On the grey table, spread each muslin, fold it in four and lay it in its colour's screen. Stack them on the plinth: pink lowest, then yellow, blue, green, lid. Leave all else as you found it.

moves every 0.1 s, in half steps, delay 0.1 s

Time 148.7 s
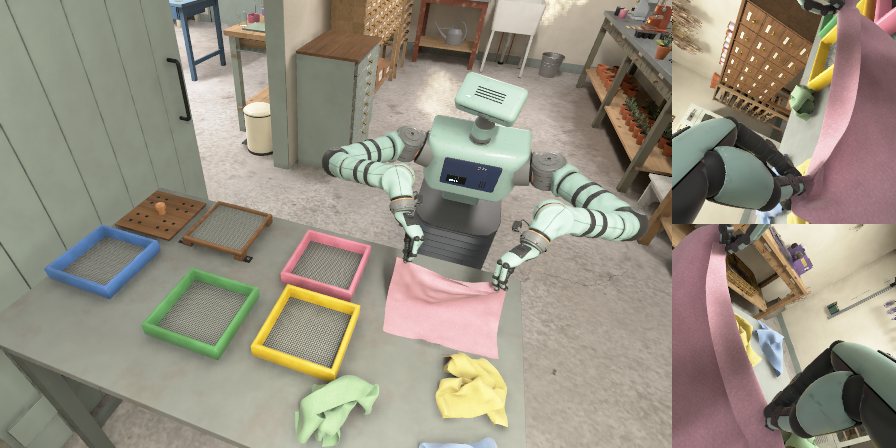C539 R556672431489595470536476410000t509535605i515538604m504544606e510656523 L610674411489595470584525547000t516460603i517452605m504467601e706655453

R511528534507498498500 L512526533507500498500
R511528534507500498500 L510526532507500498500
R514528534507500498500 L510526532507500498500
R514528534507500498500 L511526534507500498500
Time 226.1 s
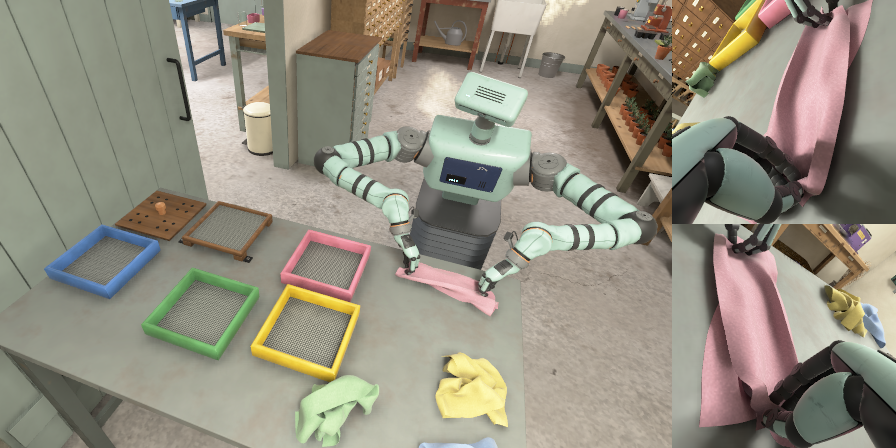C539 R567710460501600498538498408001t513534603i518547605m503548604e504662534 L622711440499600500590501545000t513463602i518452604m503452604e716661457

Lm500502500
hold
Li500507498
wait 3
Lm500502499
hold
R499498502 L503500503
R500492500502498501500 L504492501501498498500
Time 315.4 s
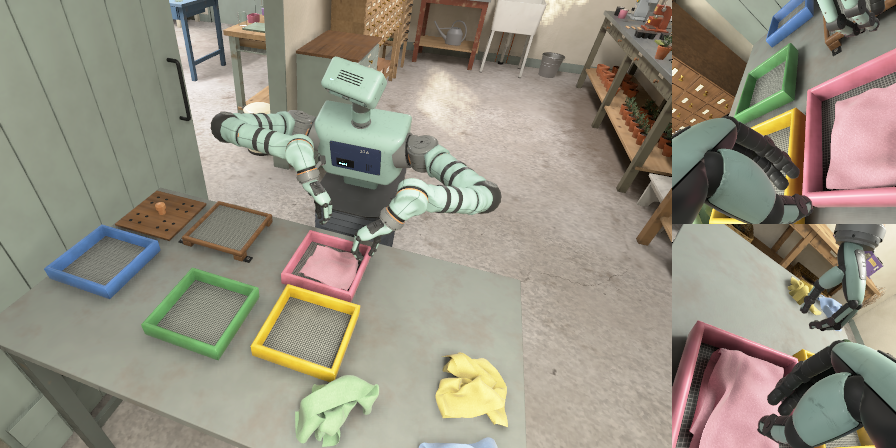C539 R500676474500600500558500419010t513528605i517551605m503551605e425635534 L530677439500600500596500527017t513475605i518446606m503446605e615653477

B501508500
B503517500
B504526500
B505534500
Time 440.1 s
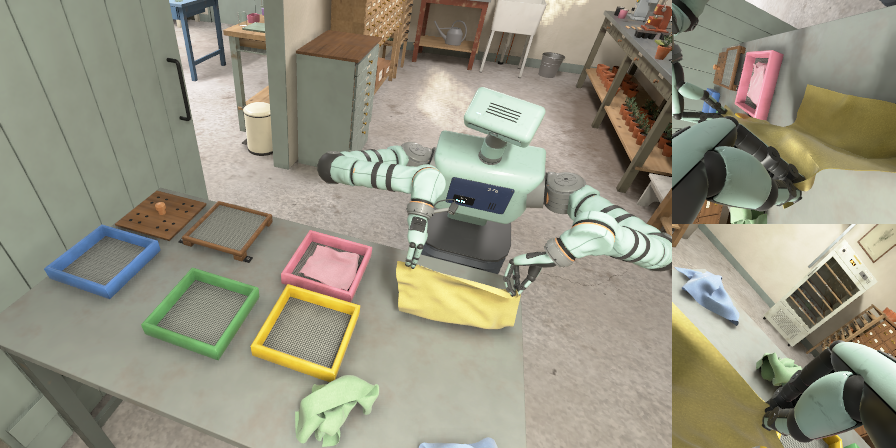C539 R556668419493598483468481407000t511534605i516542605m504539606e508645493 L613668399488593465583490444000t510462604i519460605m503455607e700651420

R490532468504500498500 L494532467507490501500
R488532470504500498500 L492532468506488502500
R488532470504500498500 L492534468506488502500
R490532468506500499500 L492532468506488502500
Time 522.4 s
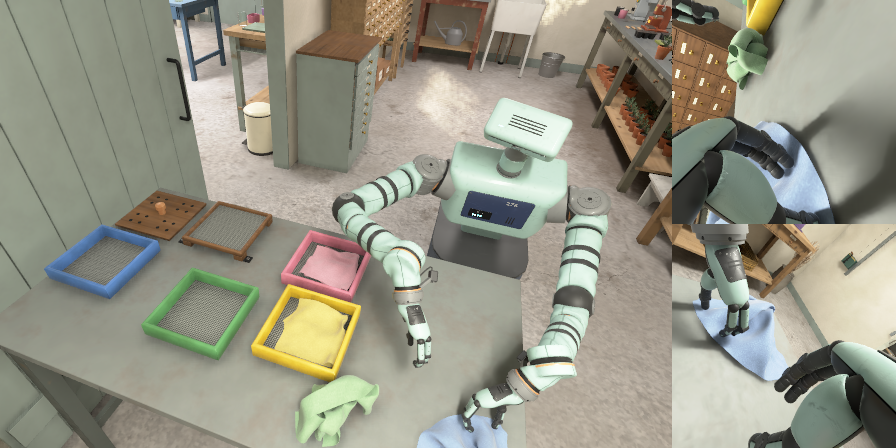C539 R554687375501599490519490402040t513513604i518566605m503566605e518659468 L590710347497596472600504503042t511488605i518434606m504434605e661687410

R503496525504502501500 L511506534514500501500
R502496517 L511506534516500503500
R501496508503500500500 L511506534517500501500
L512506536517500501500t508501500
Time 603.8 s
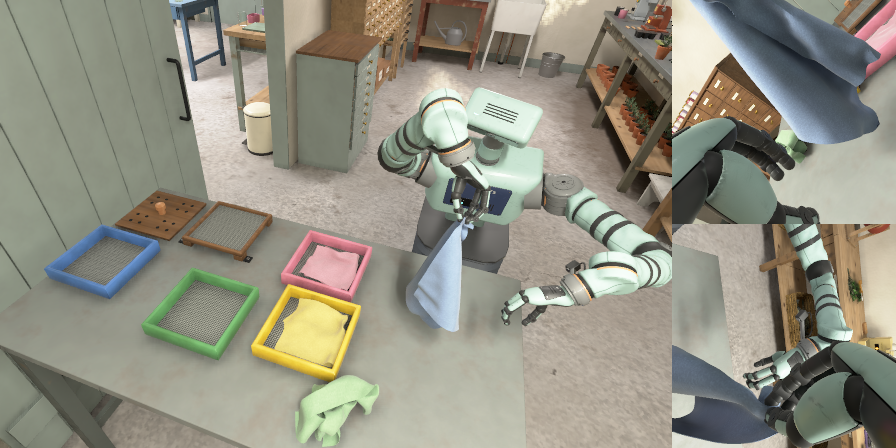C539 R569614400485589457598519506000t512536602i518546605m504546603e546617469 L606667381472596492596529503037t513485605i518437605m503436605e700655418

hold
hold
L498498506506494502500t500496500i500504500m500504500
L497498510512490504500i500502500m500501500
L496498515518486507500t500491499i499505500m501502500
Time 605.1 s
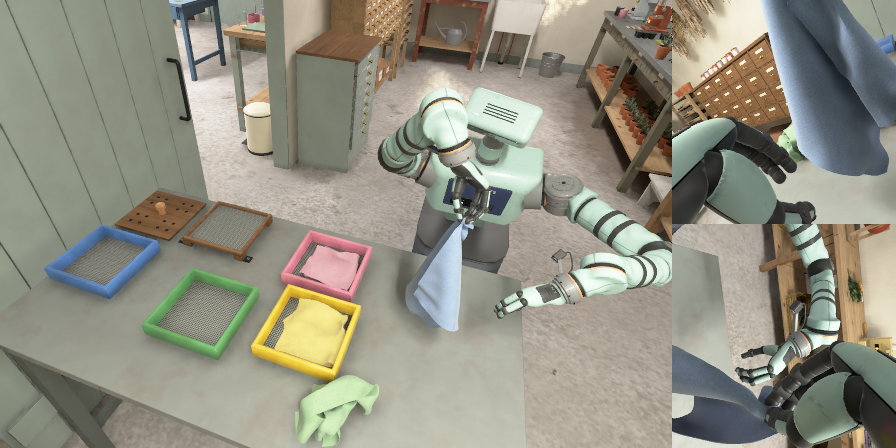C539 R570614400485589457598519506000t512536602i518546605m504546603e546617469 L603668388457589517584533542028t513481604i518440605m504440605e706656420

L494502521525482507500
L492502519525480510500e509494505
L493502518525480510500
L495500519525482510500
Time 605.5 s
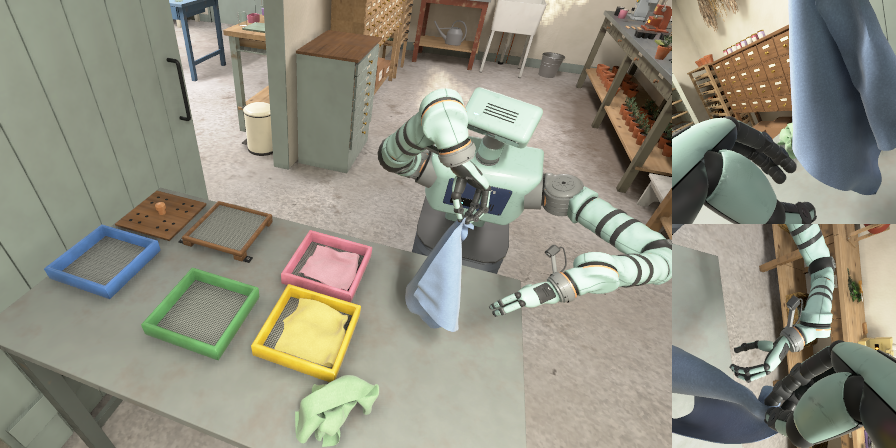C539 R570614400485589457598519506000t512536602i518546605m504546603e546617469 L601669392447580528573527562028t513481604i518440605m504440605e710654422

L495502519525482510500
L494502521524480509500
R499498504 L494504521525480507500
L492502519525482510500
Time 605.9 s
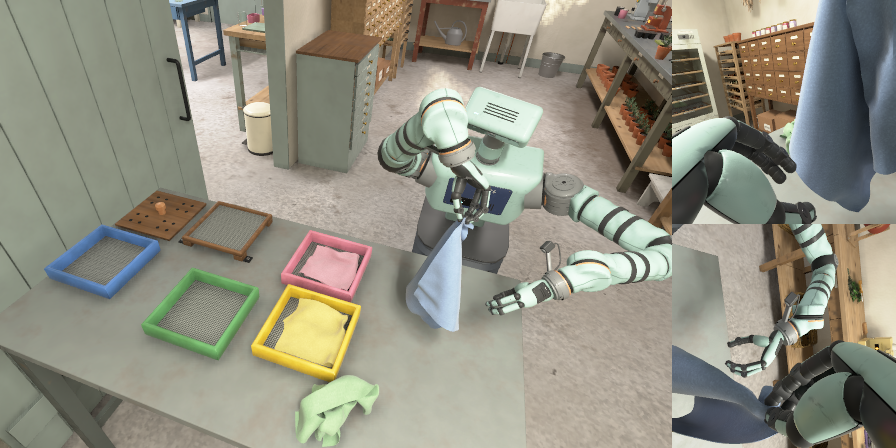C539 R570615400485589457598519506000t512536602i518546605m504546603e546617469 L600670396438571533563520575028t513481604i518440605m504440605e712653423

L492502519525482510500
L494502521525480507500
L494502521524482509500
L495502516519486508500
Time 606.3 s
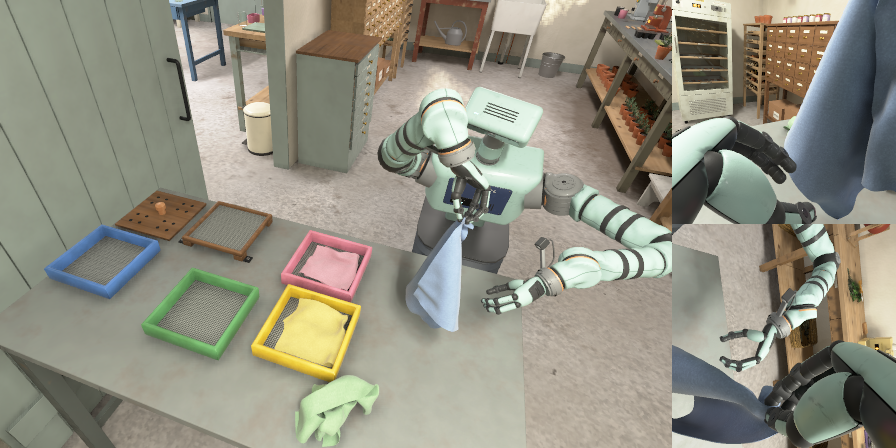C539 R569615400485589457598519506000t512536602i518546605m504546603e546617469 L598671400429560536550508586028t513481604i518440605m504440605e713652424

L496500512513490506500
L498498509506494502500
hold
hold
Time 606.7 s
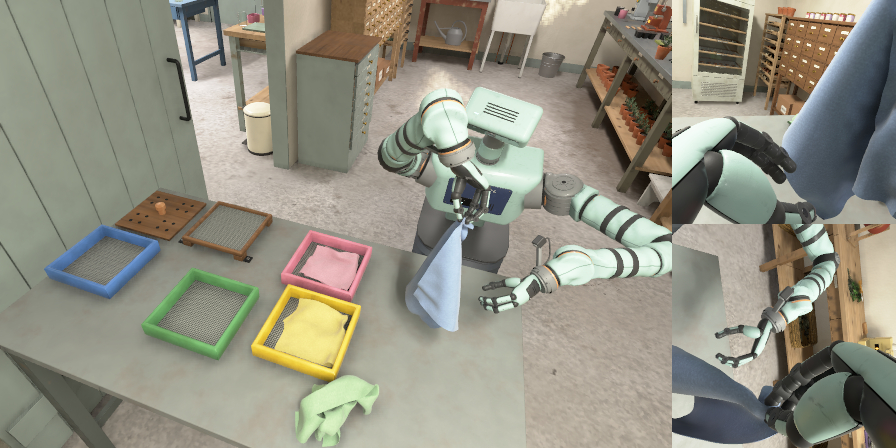C539 R569615400485589457598519506000t512536602i518546605m504546603e546617469 L598671402423553536543500591028t513481604i518440605m504440605e714652424

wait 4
L497498503
hold
hold
hold
L492498504500506497500t500498500i500501500
L482500503500514497500t500494499i500504499m500502500
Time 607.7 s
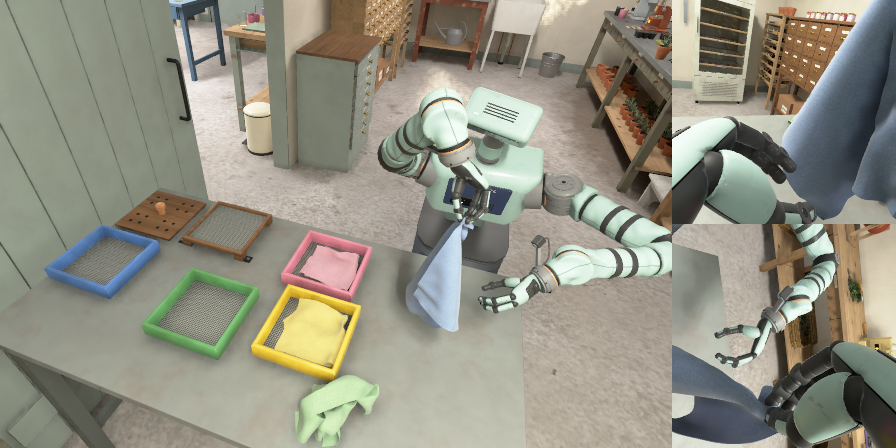C539 R570614400485589457598519506000t512536602i518546605m504546603e546617469 L597671402424553536543500590028t513481604i518440605m504440605e713652423

L470502502498520496500t500498500i500501500m500501500
L463502501495526496500t500494499i500504499m500502499
L459500503495528496500t500502501i500499501m500500501
L461500504495528496500m500500501
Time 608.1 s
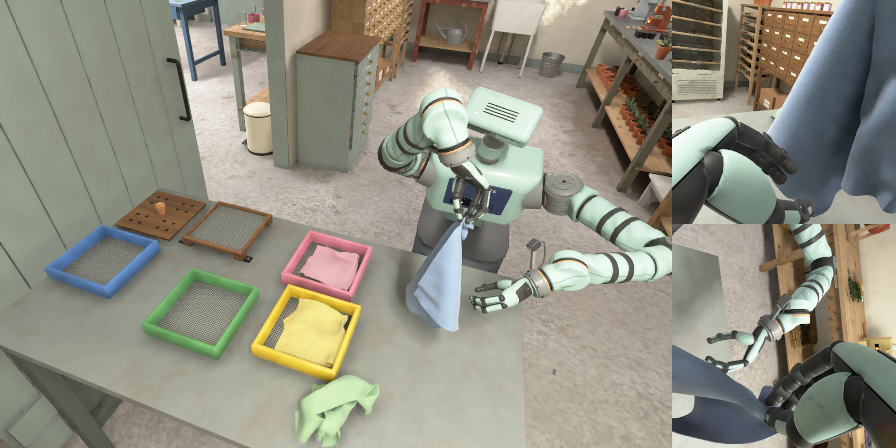C539 R569615400485589457598520506000t512536602i518546605m504546603e546617469 L591673402432556548558500582022t513477604i518443605m504442605e704655419

L461500504495528496500m500500501
L462502503497528495500t500502500
L462502503497528495500
L462500505497526497500
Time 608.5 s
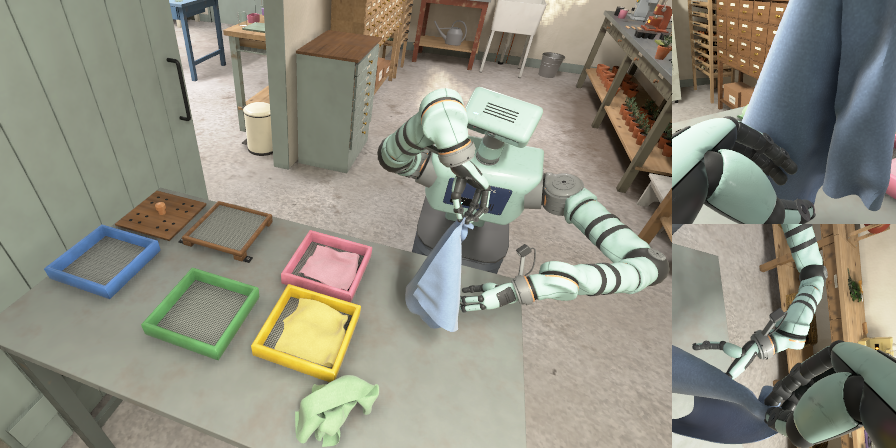C539 R569614400485589457598520506000t512536602i518546605m504546603e546617469 L583674403447560560574500567025t513479605i518441606m504442606e691661416

L471502510497516497500
L481502513498506499500
L489500517
L491500518
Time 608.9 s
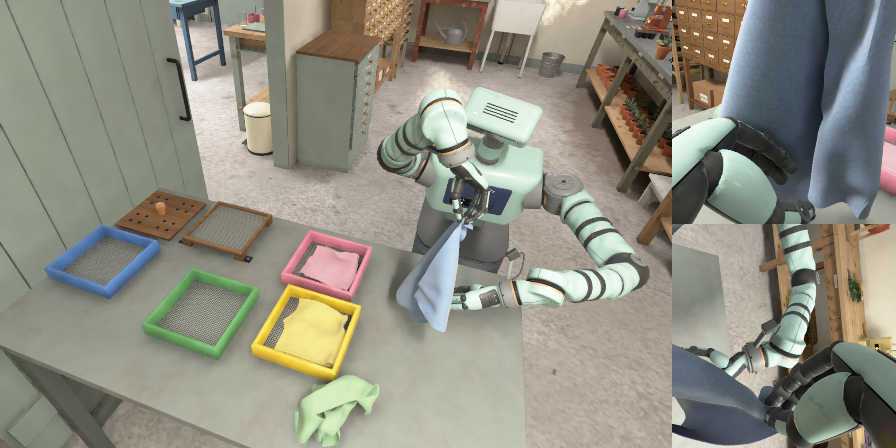C539 R569615400485589457598519506000t512536602i518546605m504546603e546617469 L577675404454561564581499558026t513480604i518441606m504442606e685662416

L491502518e491498498
L489504517500500500500e491498498
L490504515
L489500517
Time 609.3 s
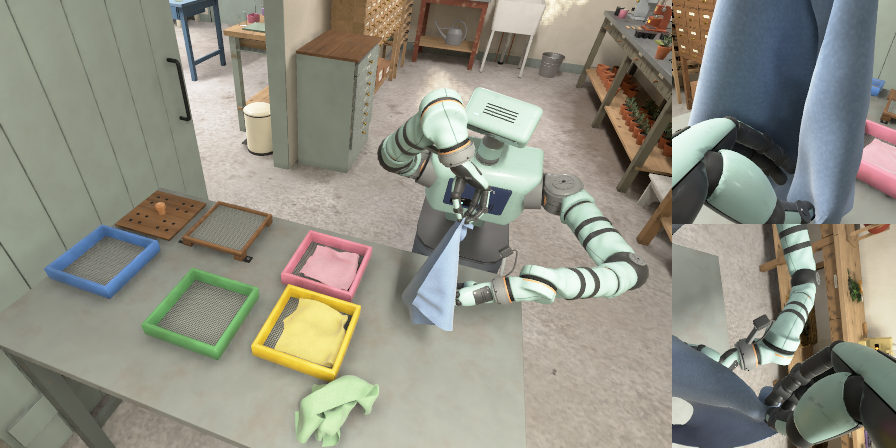C539 R569615400485589457598519506000t512536602i518546605m504546603e546617469 L575676408454561565581499558026t513480604i518441606m504442606e684661415

L491500518
L492502516
L493502512
L495500509
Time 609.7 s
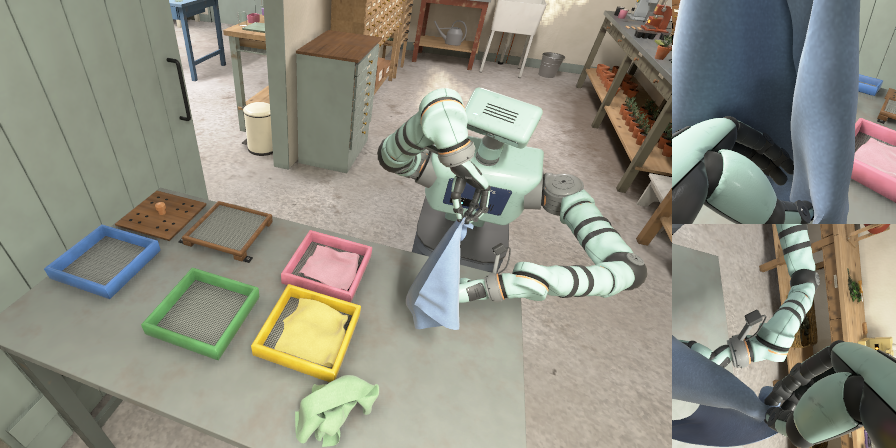C539 R569614401485589457598519506000t512536602i518546605m504546603e546617469 L573677411454561564581499558026t513480604i518441606m504442606e683661415

L498498506
hold
hold
hold
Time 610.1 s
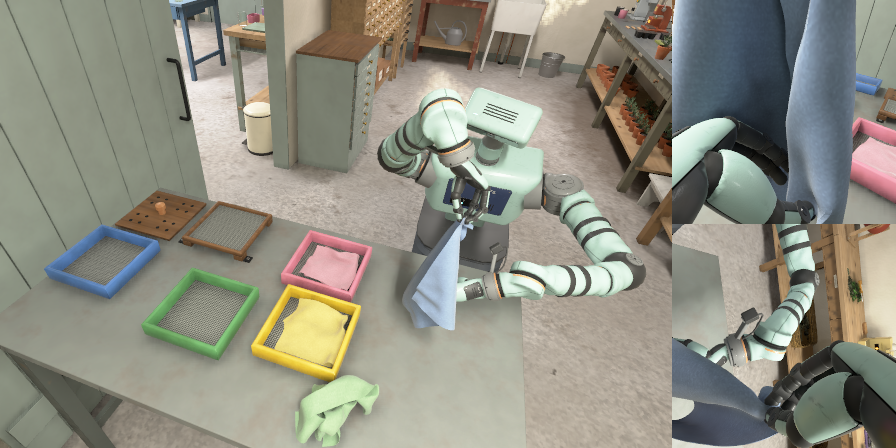C539 R569614400485589457598519506000t512536602i518546605m504546603e546617469 L572677412454561564581499558026t513480604i518441606m504442606e682661415

hold
hold
hold
L502496504
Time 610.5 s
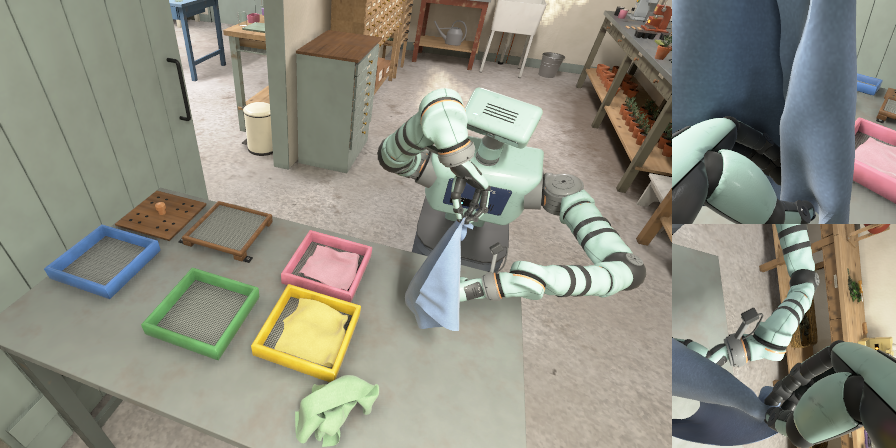C539 R569614400485589457598519506000t512536602i518546605m504546603e546617469 L572677411454561564581499558026t513480604i518441606m504442606e682661415

hold
hold
hold
hold
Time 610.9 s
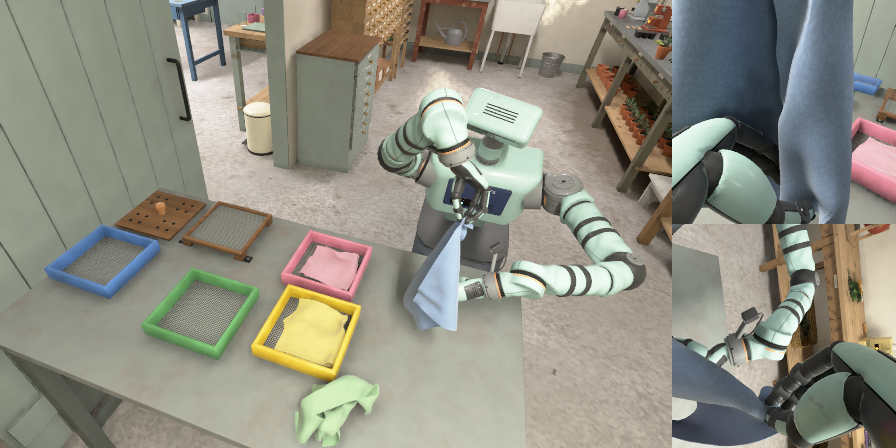C539 R569614400485589457598519506000t512536602i518546605m504546603e546617469 L572677412454561564581499558026t513480604i518441606m504442606e682661415

hold
hold
hold
hold
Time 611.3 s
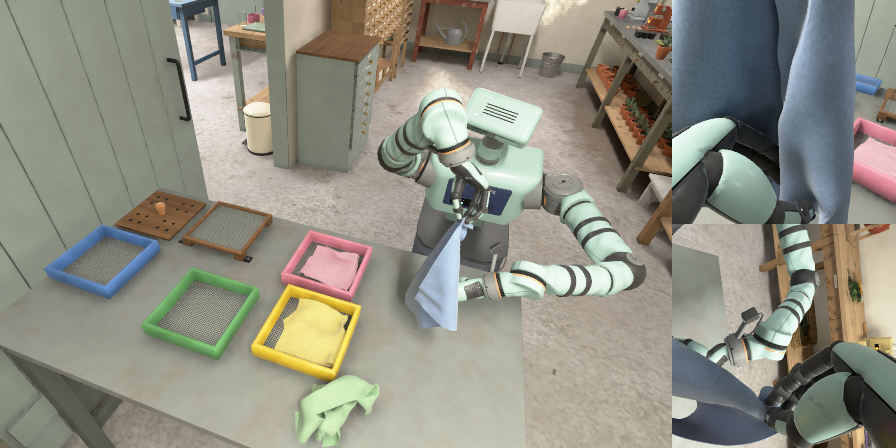C539 R569614400485589457598519506000t512536602i518546605m504546603e546617469 L572677412454561564581499558026t513480604i518441606m504442606e682661415

hold
hold
hold
hold
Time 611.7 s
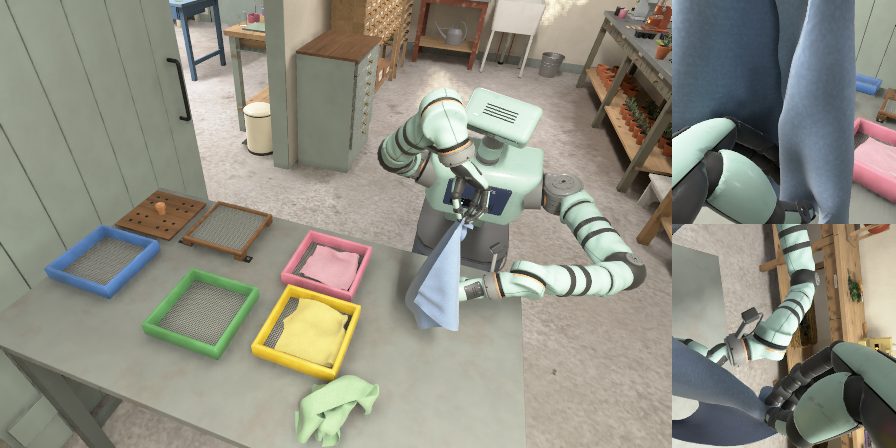C539 R569614400485589457598519506000t512536602i518546605m504546603e546617469 L572677412454561564581499558026t513480604i518441606m504442606e682661415

hold
hold
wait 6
Lt500495500i500506499m500506499
hold
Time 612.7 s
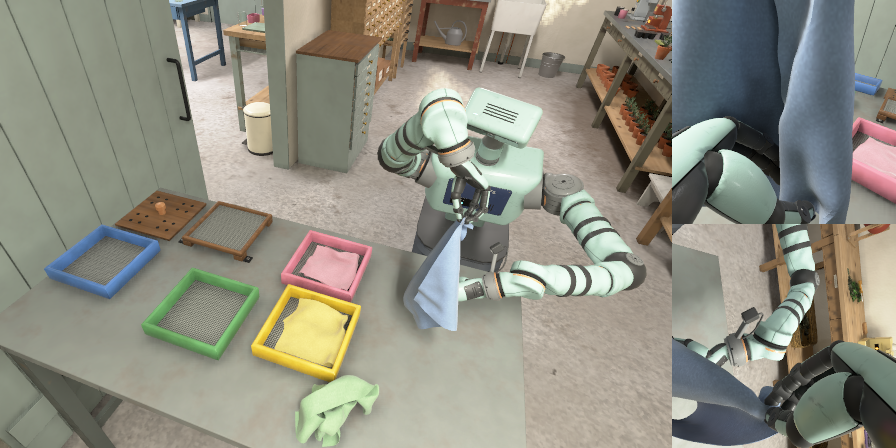C539 R569614400485589457598519506000t512536602i518546605m504546603e546617469 L572677412454561564581499558026t513480604i518441606m504442606e682661415

Li500506500m500506500
Lt500496500i500504500m500505500
Lt500496500i500504500m500504500
Lt500496500i500505500m500505500
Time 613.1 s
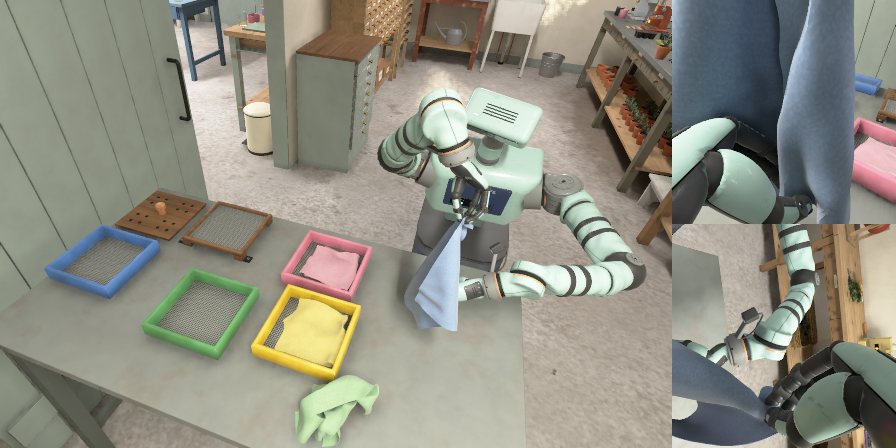C539 R569614400485589457598519506000t512536602i518546605m504546603e546617469 L572677412454561564581499558013t513474604i518448605m504449605e682661415

Lt500496500i500505500m500505500
Lt500496500i500505500m500505500
Lt500496500i500505500m500505500
Lt500496500i500505500m500505500
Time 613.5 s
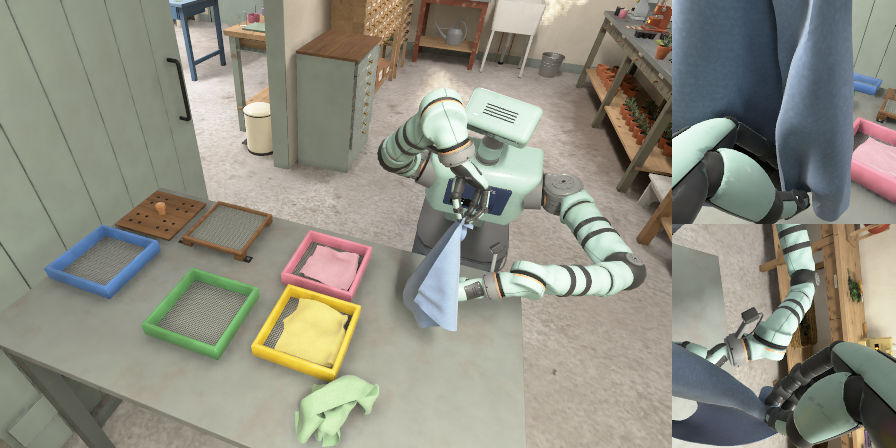C539 R569614400485589457598519506000t512536602i518546605m504546603e546617469 L572677412454561564581499558004t513470604i518453605m504454605e682661415

Lt500495500i500505499m500505500
Lt500495500i500506499m500506500
Lt500493500i500506498m500506499
Lt500494498i499504499m500503498
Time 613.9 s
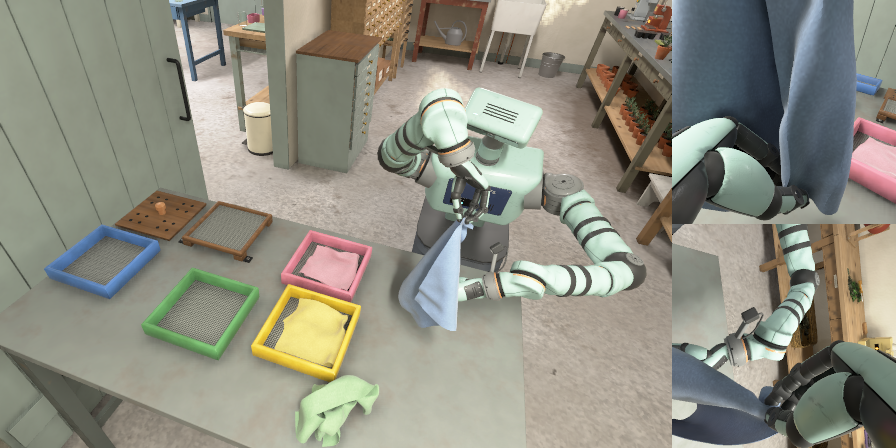C539 R569614400485589457598519506000t512536602i518546605m504546603e546617469 L572677412454561564581499558000t513469605i518456606m504457607e682661415

Lt501487496i498508497m500505497
Lt501482493i498512495m501507496
Lt501481493
hold
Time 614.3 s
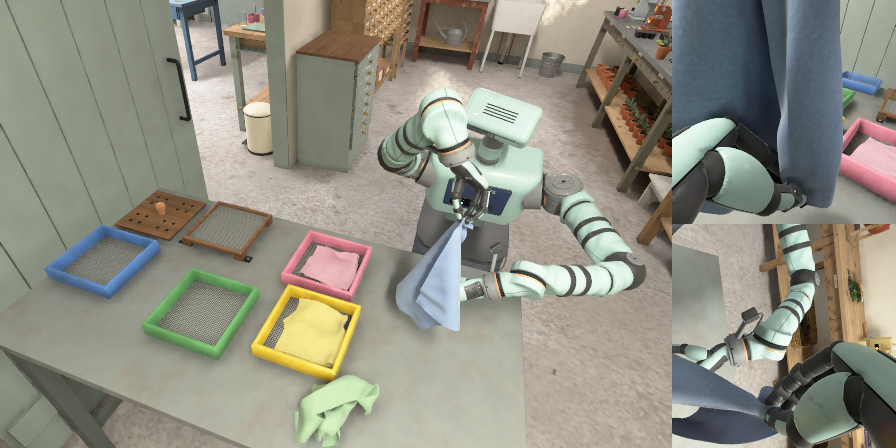C539 R569615400485589457598519506000t512536602i518546605m504546603e546617469 L572677412454561564581499558000t513468606i518457606m503460606e682661415

hold
Li497512495
Lm499507496
hold
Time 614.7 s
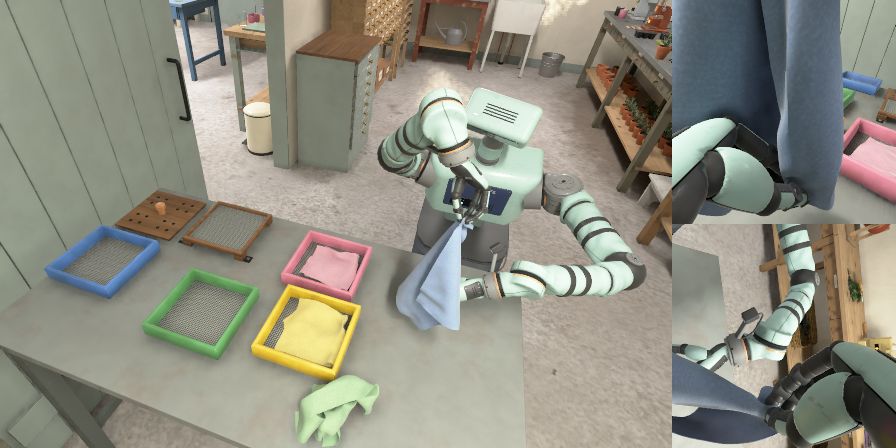C539 R569615400485589457598519506000t512536602i518546605m504546603e546617469 L572677412454561564581499558000t513468606i519457606m505460606e682661415

hold
hold
Lm502506497
hold
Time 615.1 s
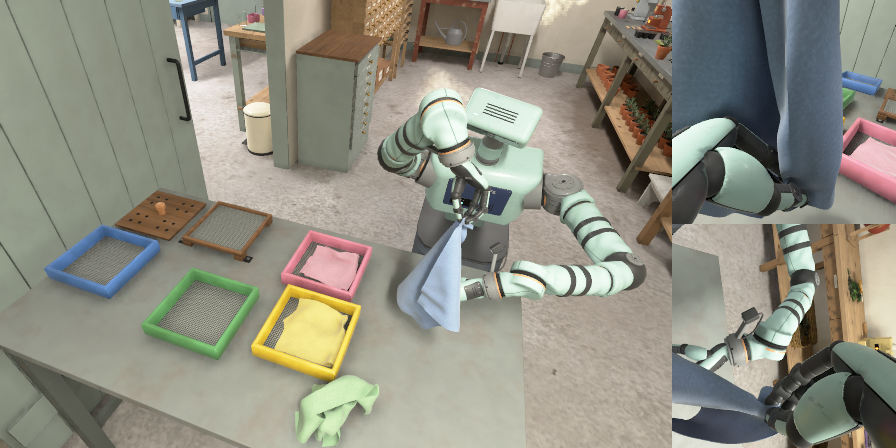C539 R569615400485589457598519506000t512536602i518546605m504546603e546617469 L572677412454561564581499558000t513468606i518457606m502460606e682661415

hold
hold
hold
hold
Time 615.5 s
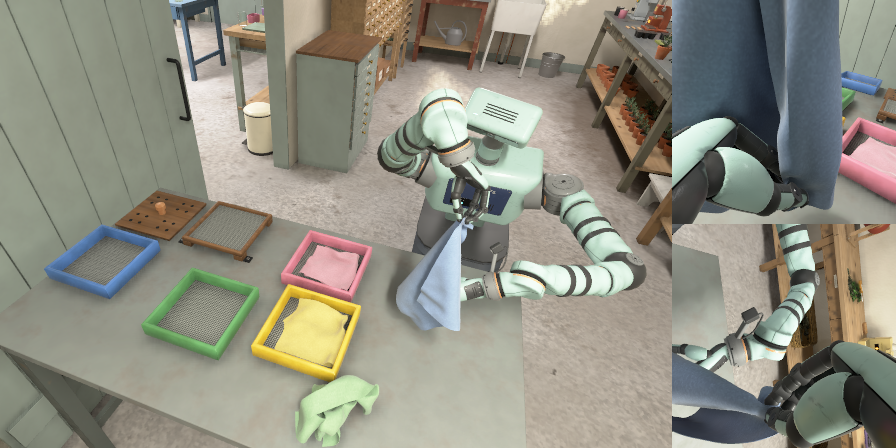C539 R569615400485589457598519506000t512536602i518546605m504546603e546617469 L572677412454561564581499558000t513468606i518457606m502460606e682661415

hold
hold
hold
hold
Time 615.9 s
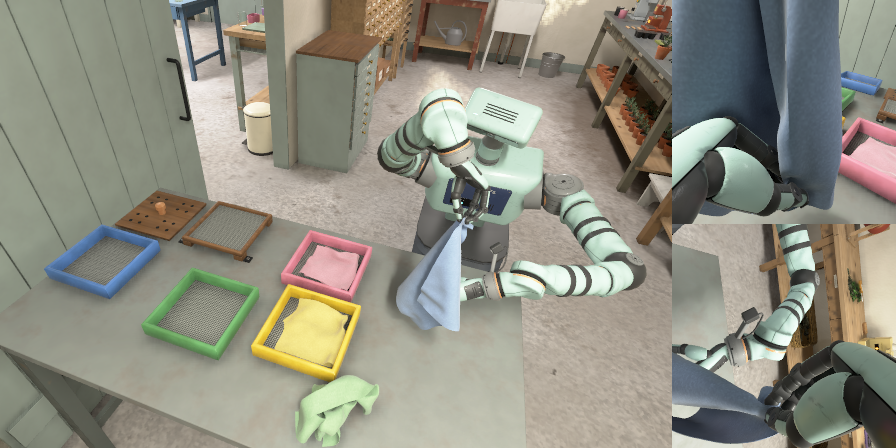C539 R569615400485589457598519506000t512536602i518546605m504546603e546617469 L572677412454561564581499558000t513468606i518457606m502460606e682661415

hold
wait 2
R499500504500506497500 L510496498496498499500
R495502503499512494500 L519494492491496495500
R493504502499518492500 L526494487489494491500
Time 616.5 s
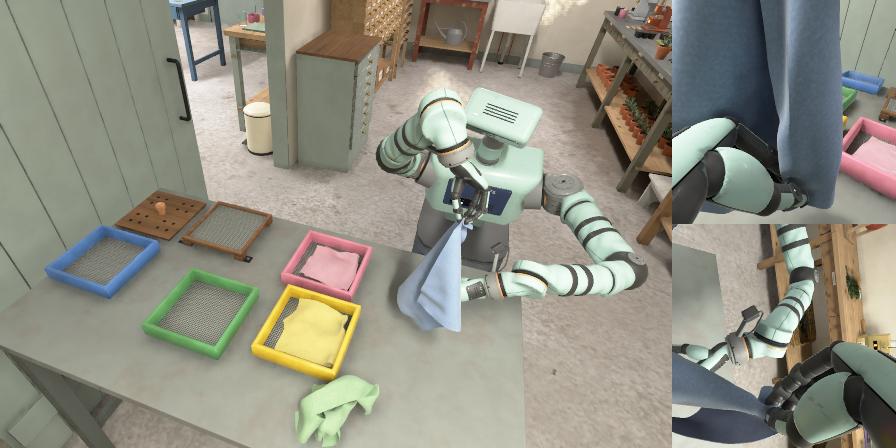C539 R569615400484589458598518501000t512536602i518546605m504546603e544618469 L574677410454564562580500560000t513468606i518457606m502460606e684660415

R492506501498522490500 L530492486488494490500
R490508500498524490500 L534490484486492491500
R489506501497524487500 L535492485485492490500
R490506502497524487500 L534490484485492490500
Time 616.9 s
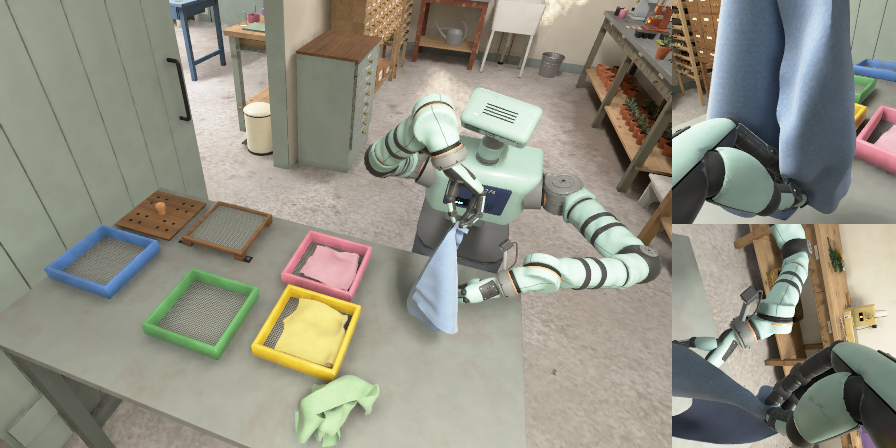C539 R567617400484590459598510483000t512536602i518546605m504546603e536623470 L581676406455573552577501564000t513468606i518457606m503461606e690654416

R489506501496524489500 L531486484485492490500
R490506500498524490500e475516508 L530486486485492490500
R490508500499524489500e476512511 L528484484485492490500
R492506501497524487500 L529482483486492489500
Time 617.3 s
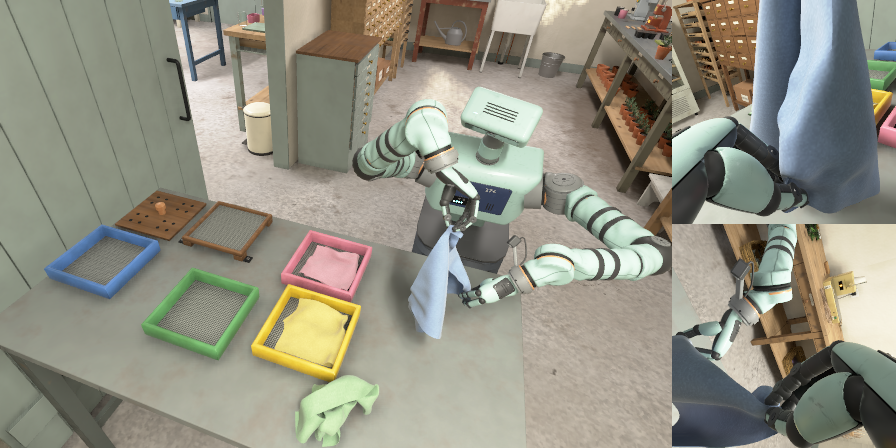C539 R565619399483590460594503467000t512536602i518546605m504546603e531626472 L587674402457580542573503568000t513468606i518457606m503461606e694650417

R490508500497524487500 L527484483488492490500
R488504498498524490500 L525480482486492491500
R490508500498524490500 L525478485485492490500
R492506501496524489500 L524476486485492490500
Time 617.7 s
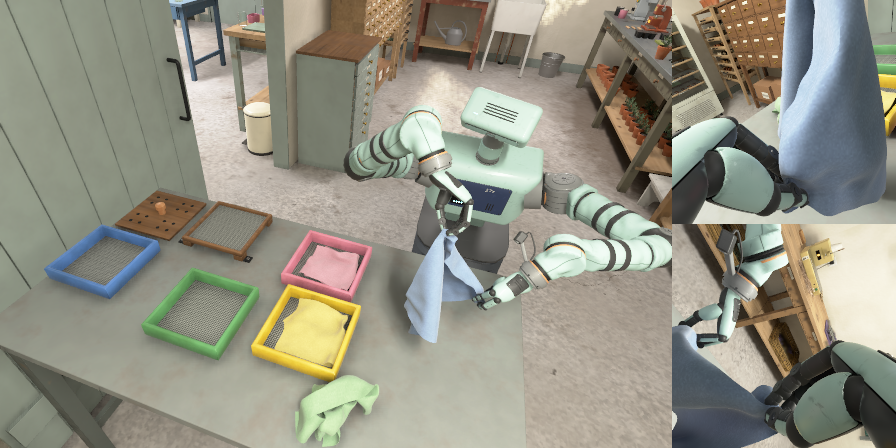C539 R562621398484591462585493448000t512536602i518546605m504546603e524629475 L594671397462588529568506573000t513468606i518457606m503461606e699643419

R492506501496524489500 L520476485485492490500
R489506501499524489500 L520476485486492489500
R488506498499524489500 L520476485486492489500
R490506500498524490500 L520474485485492490500
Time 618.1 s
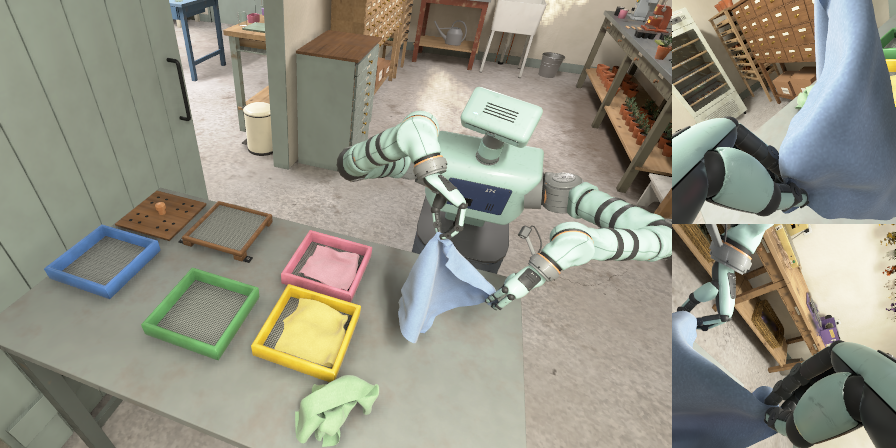C539 R559623398484591463573485433000t513536602i518546605m504546603e520631478 L599666392467593517564509576000t513468606i518457606m503461606e700638421

R492506501498524490500 L517472485485492490500
R490506500498524490500 L516470487486492491500
R490506500496526489500 L514472486486492491500
R490506500496526489500 L514472486485492490500
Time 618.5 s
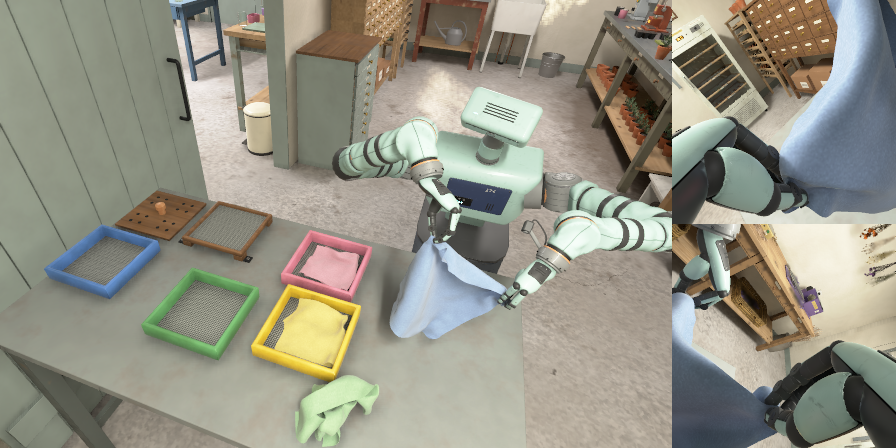C539 R557625397484592464557478421000t513536602i518546605m504546603e517632480 L602661388473596504560513579000t513468606i518457606m503461606e700634422

R490506500498524490500 L513470487485492490500
R492506501498524490500 L511468486485492490500
R490506500499524489500 L509468486485492490500
R490506500499524489500 L509466486485490490500
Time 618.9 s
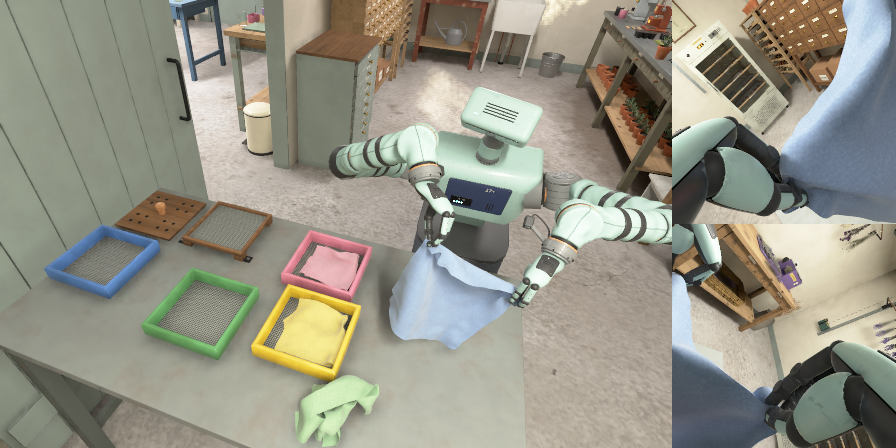C539 R555627397485593465539473412000t513536602i518546605m504546603e515632482 L605654384480598492557518581000t513468606i518457606m503461606e699630423

R490506500496524489500 L507464488485490490500
R490506500496524489500 L506464489485492490500
R490506500498524490500 L504466488485492490500
R490506500498524490500 L503466487485492490500
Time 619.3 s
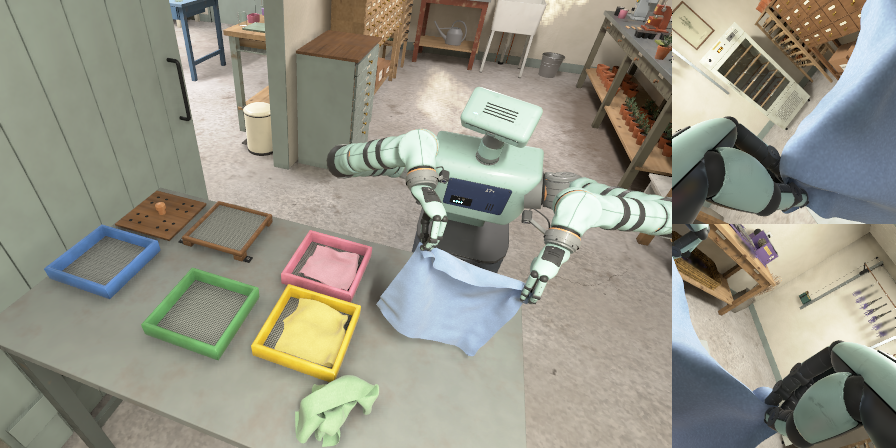C539 R553629396486593466522469408000t513536602i518546605m504546603e514632483 L606648381487597481553523582000t513468606i518457606m503461606e697627424

R490506500498526490500 L502462488486492491500
R492506501498526490500 L500462490486492491500e473478504
R493504499498524490500 L498462490485492490500e471478504
R490504500498524490500 L496460489485492490500e472480506
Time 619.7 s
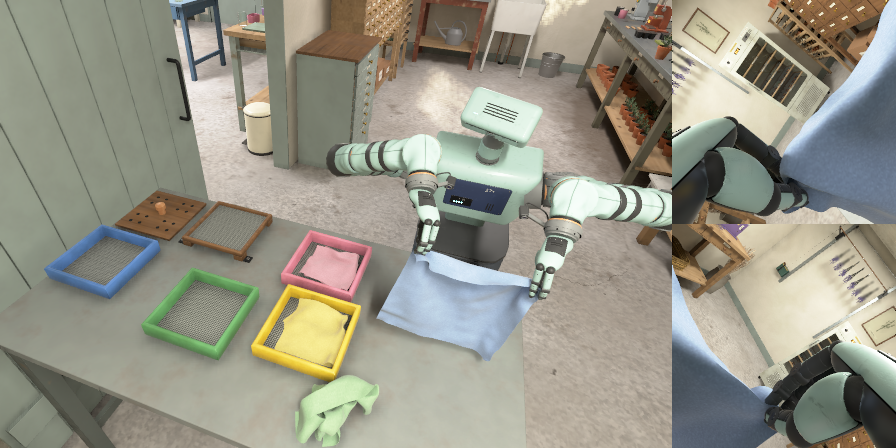C539 R551631395487593466502466406000t513536602i518546605m504546603e514632484 L607641377496596471550528582000t513468606i518457606m503461606e693622425

R490506500498524490500 L495462491485492490500e472486503
R493504499496518492500 L498468493488494493500e474492500
R497500500497512495500 L500478497491496495500e484496500
R500500503 L501488498e490500500
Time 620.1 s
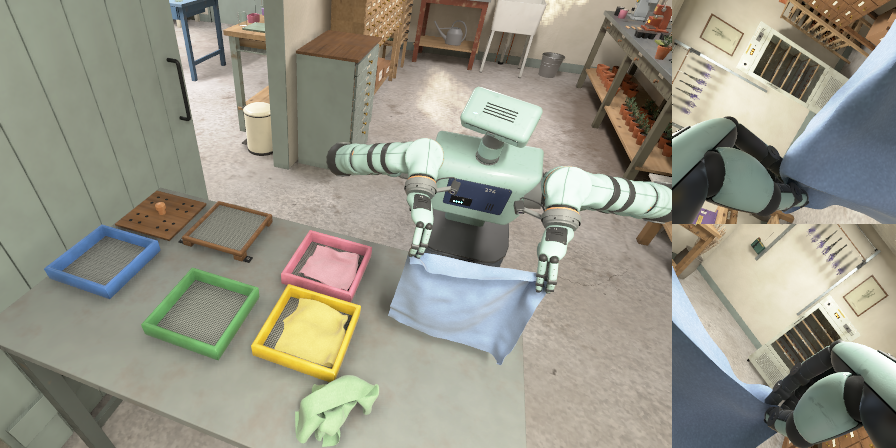C539 R548633395488593466484465408000t513536602i518546605m504546603e514631484 L606633375504592461547533582000t513468606i518457606m503461606e687618426

R503498503500502500500
hold
hold
R500496503
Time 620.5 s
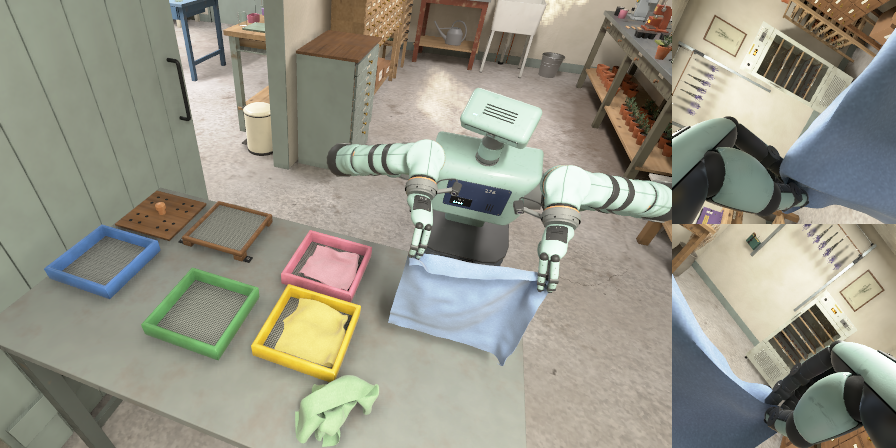C539 R548633395488593466483465408000t513536602i518546605m504546603e514631484 L606633374504592460547533582000t513468606i518457606m503461606e687617427

hold
hold
hold
hold
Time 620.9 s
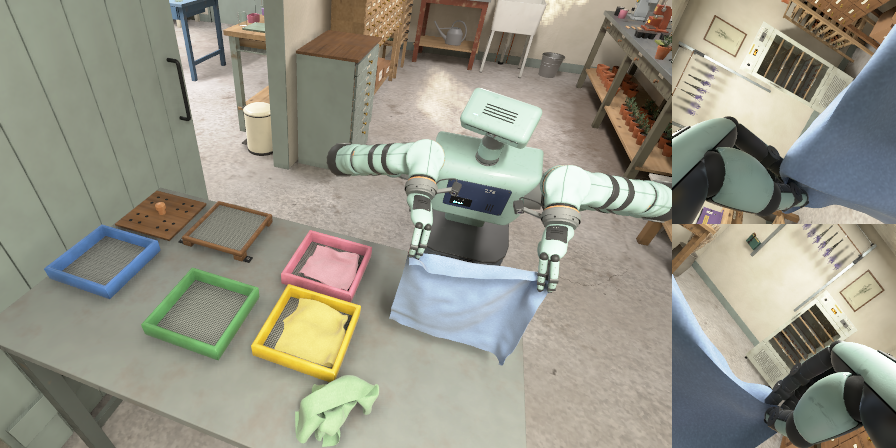C539 R548633395488593466483465408000t513536602i518546605m504546603e514631484 L606633374504592460547533582000t513468606i518457606m503461606e687617427

hold
hold
R504496501
hold
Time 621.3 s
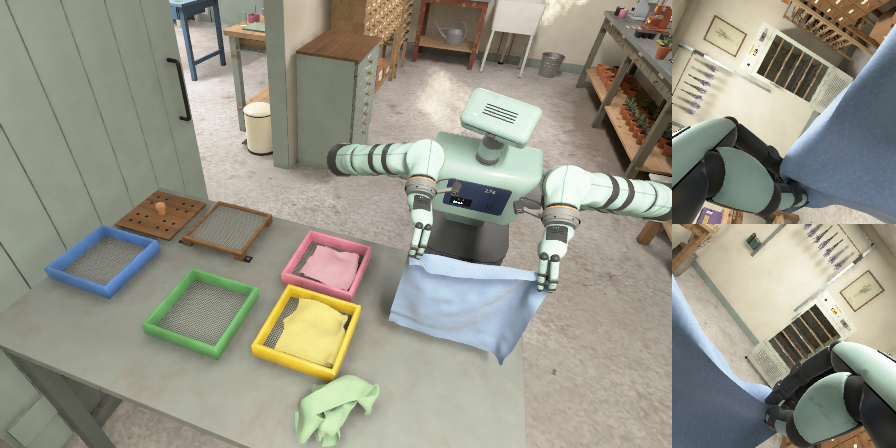C539 R548633395488593466483465408000t513536602i518546605m504546603e514631484 L606633374504592460547533582000t513468606i518457606m503461606e687617427

hold
hold
hold
hold
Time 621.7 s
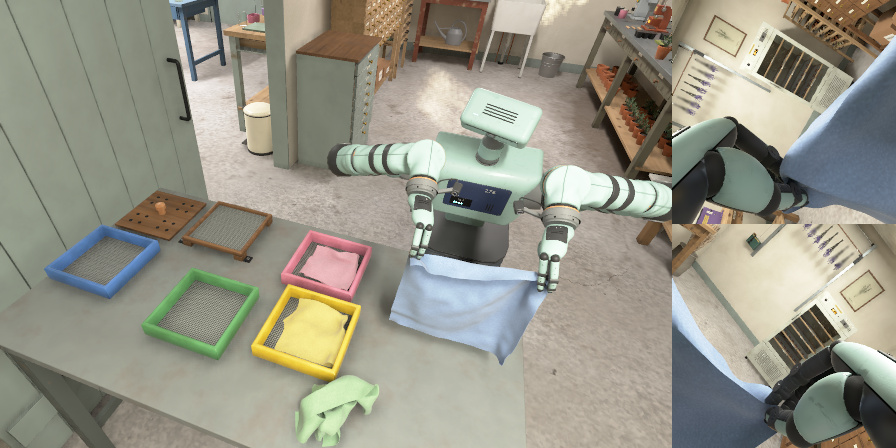C539 R549633395488593466483465408000t513536602i518546605m504546603e515631484 L606633374504592460547533582000t513468606i518457606m503461606e687617427

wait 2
R498500496 L498500496
R494502488 L496502486498500499500
R491506480 L494504479
R489510473 L490504474498500499500
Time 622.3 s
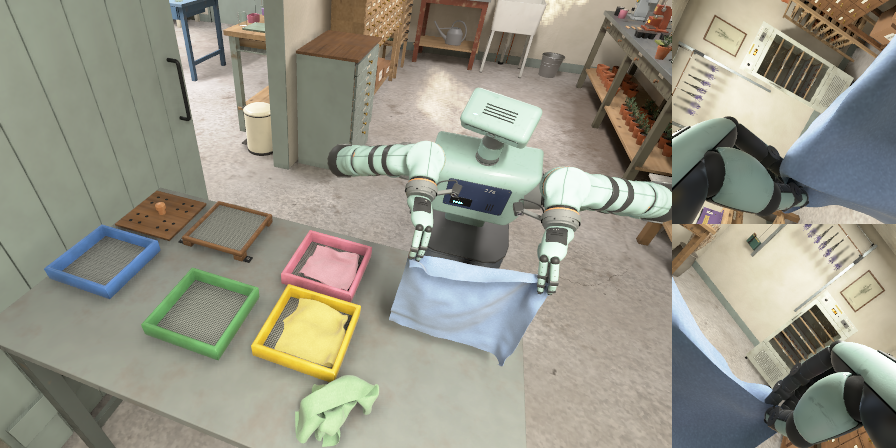C539 R548634392488593467483465408000t513536602i518546605m504546603e515632482 L605634372505592460547533582000t513468606i518457606m503461606e685619426

R490510471 L491504472498500496500
R489508473 L491504472
R489510473497500500500 L491504472497500497500
R489510473 L491504472
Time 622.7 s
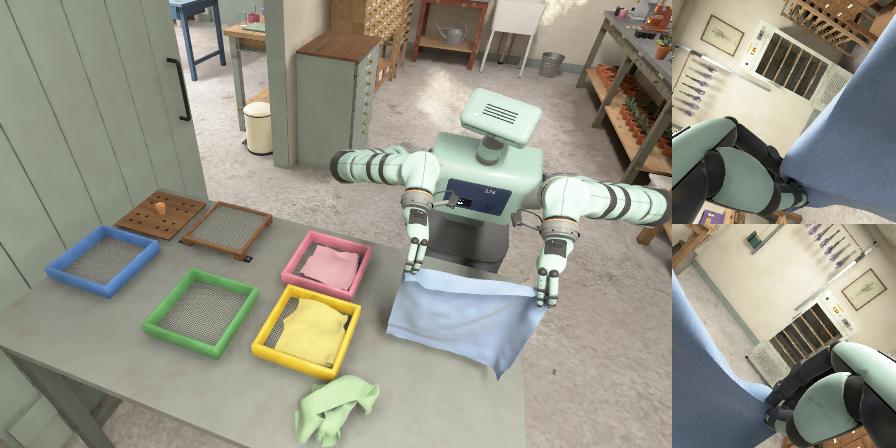C539 R545637386488594467483465408000t513536602i518546605m504546603e517635479 L603635365507591460548532581000t513468606i518457606m503461606e680621424

R489510473 L491504472497502497500
R490508471 L490504471
R489508473497500500500 L491506470497500497500
R489510473 L491504472497500497500
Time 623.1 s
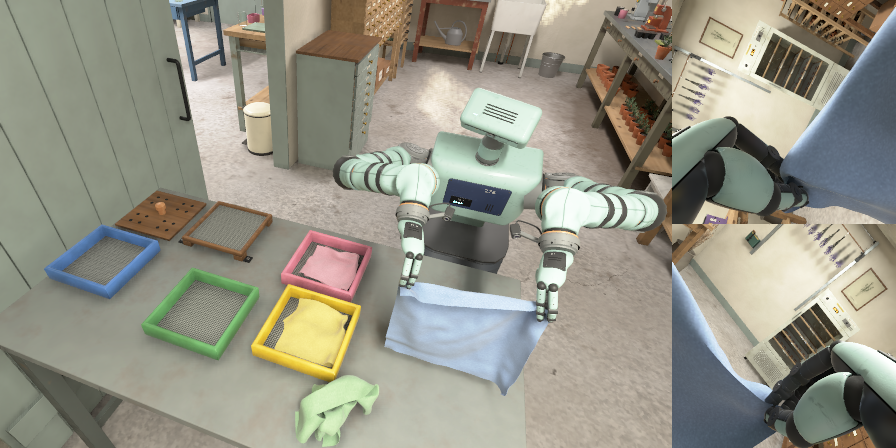C539 R542640379488593466483464408000t513536602i518546605m504546603e520637476 L600637358508591458549533581000t513468606i518457606m503461606e675623423

R489510473 L491504472497500497500
R490510474 L492506475
R494512485 L496508486498500499500
R501512498 L500510497
